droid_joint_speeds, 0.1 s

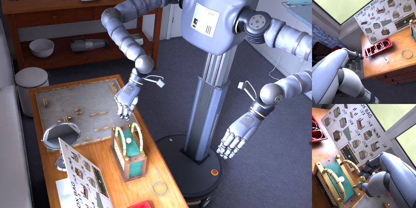R joints 74 19 -93 94 38 -74 79, 567 5 271, 0 -1 -100, 100 9 0, 9, tips 14 34 124, 24 58 125, 6 59 125, -10 43 56, -22 42 51. L joints 47 94 -57 117 76 -44 20, 460 420 363, 0 0 -100, -99 17 0, 96, tips 15 12 123, 21 -106 124, 4 -106 125, -13 -107 122, -28 -104 102. Torso joints 900. Base. Camera 1247 684 1202, -58 -46 -67, -68 73 9

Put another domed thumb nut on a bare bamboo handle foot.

[-0.04, -0.63, -0.17, -0.68, -0.03, 0.27, -0.07, 1.00, 0.000, 0.000, 0.000, 0.000, 0.000, 0.000, 0.000, 0.000, 0.000, 0.000, 0.000, 0.000, 0.000, 0.000, 0.000, 0.00, 0.00, 0.00, 0.00, 0.01, 0.00, -0.01, 0.00, 0.000, 0.000, 0.000, 0.000, 0.000, 0.000, 0.000, 0.000, 0.000, 0.000, 0.000, 0.000, 0.000, 0.000, 0.000, -0.002, 0.000, 0.000, 0.00]
